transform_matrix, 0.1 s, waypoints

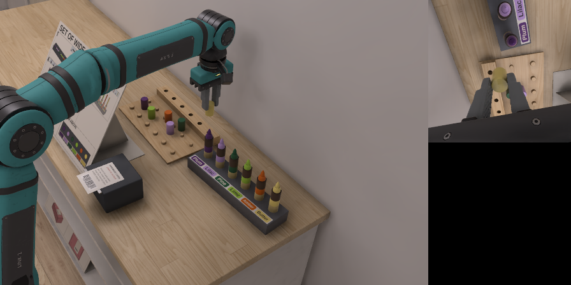R 733 138 187, 0 1 -100, -100 -3 0, 24. Base. Camera 61 -710 971, 48 59 -65, 80 -60 5
matrix: 0.028 -1.000 0.003 0.733 -1.000 -0.028 0.009 0.138 -0.008 -0.003 -1.000 0.187; gripper: 0.024
base: 0.000 0.000 0.000

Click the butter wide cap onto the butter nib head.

matrix: -0.022 -1.000 -0.003 0.728 -1.000 0.022 0.000 0.042 0.000 0.003 -1.000 0.193; gripper: 0.000
